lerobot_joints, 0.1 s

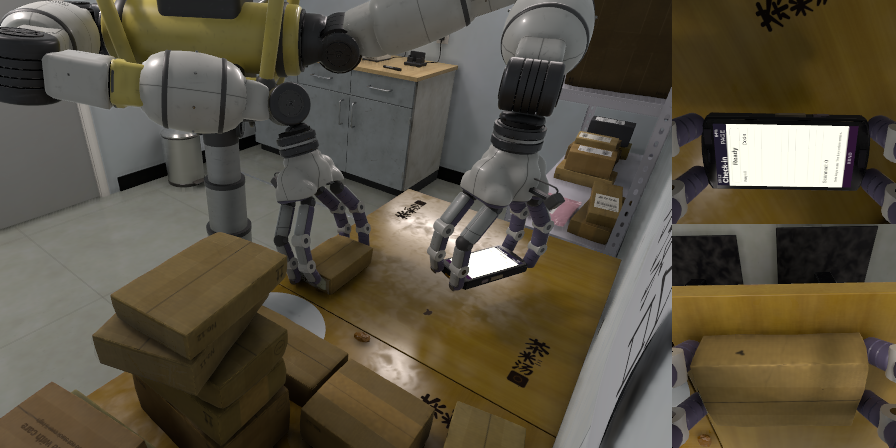R joints 91 -15 -98 92 -108 68 146, 467 375 35, 20 31 -93, -83 56 1, 152, tips 29 -92 236, 29 86 235, -29 87 235, -29 -91 235. L joints -19 116 3 110 -71 66 -39, 545 688 103, 0 0 -100, 49 -87 0, 159, tips 30 94 236, 29 -91 235, -29 -91 235, -29 94 234. Torso joints 551. Camera 1290 417 591, -87 -3 -50, -6 100 4
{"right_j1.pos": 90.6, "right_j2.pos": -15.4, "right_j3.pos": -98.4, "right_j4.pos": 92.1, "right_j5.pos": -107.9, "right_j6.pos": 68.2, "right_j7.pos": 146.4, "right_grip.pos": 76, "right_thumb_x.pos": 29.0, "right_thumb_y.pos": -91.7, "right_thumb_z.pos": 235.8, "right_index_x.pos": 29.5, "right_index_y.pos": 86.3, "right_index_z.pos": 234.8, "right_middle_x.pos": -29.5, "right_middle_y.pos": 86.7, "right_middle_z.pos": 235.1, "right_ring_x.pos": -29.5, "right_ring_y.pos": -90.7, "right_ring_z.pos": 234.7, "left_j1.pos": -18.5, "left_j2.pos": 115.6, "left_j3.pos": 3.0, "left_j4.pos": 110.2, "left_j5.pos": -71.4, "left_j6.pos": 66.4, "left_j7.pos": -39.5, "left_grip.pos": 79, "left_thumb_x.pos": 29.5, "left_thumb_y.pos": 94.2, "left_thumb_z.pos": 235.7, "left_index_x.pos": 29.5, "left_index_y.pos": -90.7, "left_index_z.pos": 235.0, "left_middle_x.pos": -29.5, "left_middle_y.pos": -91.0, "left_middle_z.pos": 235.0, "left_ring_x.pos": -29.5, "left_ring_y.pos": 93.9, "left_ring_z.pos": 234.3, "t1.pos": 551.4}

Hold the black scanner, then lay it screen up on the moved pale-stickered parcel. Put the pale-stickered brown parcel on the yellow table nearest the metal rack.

{"right_j1.pos": 91.1, "right_j2.pos": -15.1, "right_j3.pos": -98.2, "right_j4.pos": 93.0, "right_j5.pos": -108.2, "right_j6.pos": 68.5, "right_j7.pos": 146.9, "right_grip.pos": 78, "right_thumb_x.pos": 29.0, "right_thumb_y.pos": -94.7, "right_thumb_z.pos": 235.8, "right_index_x.pos": 29.5, "right_index_y.pos": 89.4, "right_index_z.pos": 234.8, "right_middle_x.pos": -29.5, "right_middle_y.pos": 89.7, "right_middle_z.pos": 235.1, "right_ring_x.pos": -29.5, "right_ring_y.pos": -93.9, "right_ring_z.pos": 234.7, "left_j1.pos": -18.4, "left_j2.pos": 116.0, "left_j3.pos": 3.2, "left_j4.pos": 111.3, "left_j5.pos": -71.4, "left_j6.pos": 66.2, "left_j7.pos": -38.3, "left_grip.pos": 72, "left_thumb_x.pos": 29.5, "left_thumb_y.pos": 88.3, "left_thumb_z.pos": 236.5, "left_index_x.pos": 29.5, "left_index_y.pos": -75.2, "left_index_z.pos": 236.6, "left_middle_x.pos": -29.5, "left_middle_y.pos": -75.5, "left_middle_z.pos": 236.6, "left_ring_x.pos": -29.5, "left_ring_y.pos": 75.0, "left_ring_z.pos": 236.3, "t1.pos": 551.2}
